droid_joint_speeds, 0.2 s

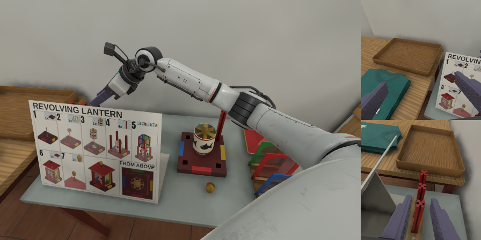R joints 64 24 -51 75 -107 56 -17, 679 -19 221, 49 64 -59, 80 -60 0, 36. L joints 34 68 13 132 -105 89 31, 470 333 411, 83 -17 -53, -18 -98 4, 128. Torso joints 301. Base. Head -30 44. Camera 141 -42 554, 62 -36 -69, -51 -86 0

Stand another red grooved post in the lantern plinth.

[-0.04, -0.17, -0.04, -0.31, 0.03, -0.14, -0.24, 0.72, 0.00, 0.00, 0.00, 0.00, 0.00, 0.00, 0.00, 0.00, 0.000, 0.000, 0.000, 0.00, 0.00, 0.00]
